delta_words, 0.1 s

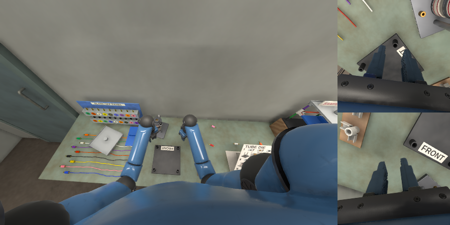R 118 756 332, 0 100 0, -83 0 -56, 28. L -117 745 321, 0 100 0, 78 0 62, 33. Base. Camera 901, 0 81 59, 100 0 0

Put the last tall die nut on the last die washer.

R right 0 L right 0 B496499499
